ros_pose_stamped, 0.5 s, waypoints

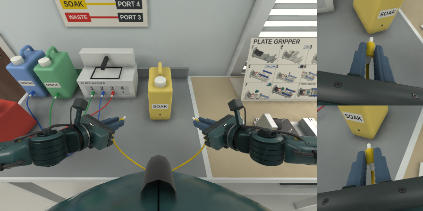R 412 -137 159, 71 47 -53, 55 -84 0, 14. L 410 135 165, 71 -48 -52, -55 -84 2, 14. Base. Head 0 48. Camera 109 1 581, 67 0 -74, 0 -100 0
right_pose: {position: {x: 0.4123, y: -0.1371, z: 0.1589}, orientation: {x: -0.839, y: -0.250, z: -0.463, w: 0.141}}
right_gripper: {position: 0.0135}
left_pose: {position: {x: 0.4095, y: 0.1347, z: 0.1655}, orientation: {x: 0.838, y: -0.243, z: 0.465, w: 0.150}}
left_gripper: {position: 0.0135}
base: {forward: 0.0000, left: 0.0000, turn_left: 0.000}
head: {pan: -0.001, tilt: 0.838}

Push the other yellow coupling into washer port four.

right_pose: {position: {x: 0.4116, y: -0.1377, z: 0.1591}, orientation: {x: -0.838, y: -0.250, z: -0.463, w: 0.141}}
right_gripper: {position: 0.0000}
left_pose: {position: {x: 0.4088, y: 0.1342, z: 0.1658}, orientation: {x: 0.836, y: -0.244, z: 0.468, w: 0.149}}
left_gripper: {position: 0.0000}
base: {forward: -0.0014, left: -0.0010, turn_left: 0.000}
